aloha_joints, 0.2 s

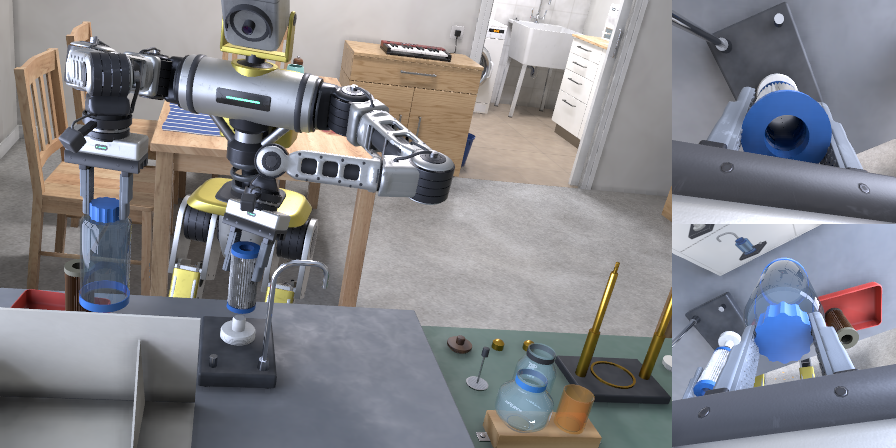R joints 104 4 -91 39 -82 101 -150, 581 -78 335, -1 0 -100, 9 -100 0, 45. L joints 81 42 -89 124 -115 82 65, 403 104 178, 30 -10 -95, -31 -95 0, 53. Torso joints 424. Base. Camera 1534 371 796, -91 -9 -40, -16 98 14
[1.409, 0.734, -1.549, 2.170, -2.014, 1.431, 1.138, 0.48, 1.807, 0.071, -1.583, 0.672, -1.426, 1.765, -2.620, 0.41, 0.424, 0.000, 0.000, 0.000]

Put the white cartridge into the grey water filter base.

[1.401, 0.731, -1.577, 2.160, -2.038, 1.406, 1.142, 0.39, 1.808, 0.072, -1.582, 0.673, -1.426, 1.766, -2.620, 0.32, 0.424, 0.000, 0.000, 0.000]
